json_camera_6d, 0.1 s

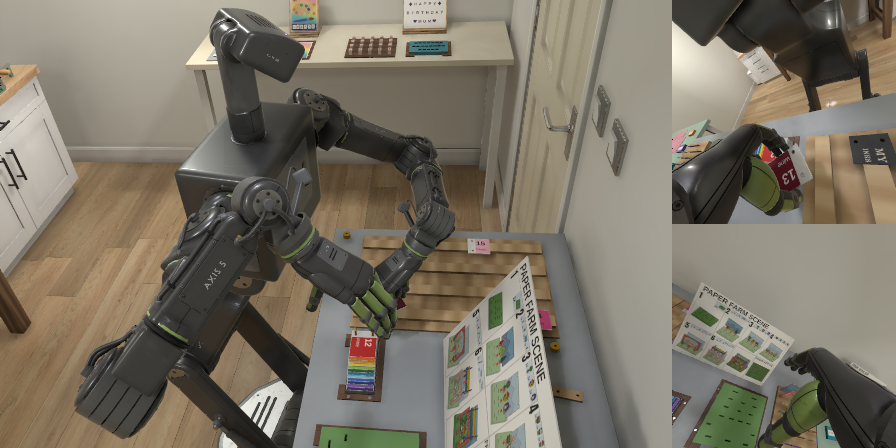R 21 128 875, 7 78 63, 95 13 -27, 96, tips 15 -12 123, 21 106 124, 4 106 125, -13 107 122, -28 104 102. L 116 167 1338, 7 78 63, 91 -30 27, 55, tips 15 -12 124, 24 -82 125, 6 -82 126, -10 -41 60, -21 -40 54. Base. Camera 1069, -7 -78 -63
{"right": {"position": [0.021, 0.128, 0.875], "rotation": [0.295, -0.616, 0.730, 0.953, 0.133, -0.273], "gripper": 0.096, "thumb": [0.015, -0.012, 0.123], "index": [0.021, 0.106, 0.124], "middle": [0.004, 0.106, 0.125], "ring": [-0.013, 0.107, 0.122], "little": [-0.028, 0.104, 0.102]}, "left": {"position": [0.116, 0.167, 1.338], "rotation": [-0.402, -0.553, 0.730, 0.913, -0.303, 0.274], "gripper": 0.055, "thumb": [0.015, -0.012, 0.124], "index": [0.024, -0.082, 0.125], "middle": [0.006, -0.082, 0.126], "ring": [-0.010, -0.041, 0.060], "little": [-0.021, -0.040, 0.054]}, "base": [0.000, 0.000, 0.000]}

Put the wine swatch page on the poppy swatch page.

{"right": {"position": [0.020, 0.128, 0.875], "rotation": [0.295, -0.615, 0.731, 0.953, 0.133, -0.273], "gripper": 0.096, "thumb": [0.015, -0.012, 0.123], "index": [0.021, 0.106, 0.124], "middle": [0.004, 0.106, 0.125], "ring": [-0.013, 0.107, 0.122], "little": [-0.028, 0.104, 0.102]}, "left": {"position": [0.089, 0.193, 1.310], "rotation": [-0.195, -0.607, 0.770, 0.978, -0.176, 0.110], "gripper": 0.040, "thumb": [0.015, -0.017, 0.124], "index": [0.023, -0.079, 0.125], "middle": [0.006, -0.079, 0.125], "ring": [-0.010, -0.041, 0.061], "little": [-0.021, -0.040, 0.054]}, "base": [0.000, 0.000, 0.000]}
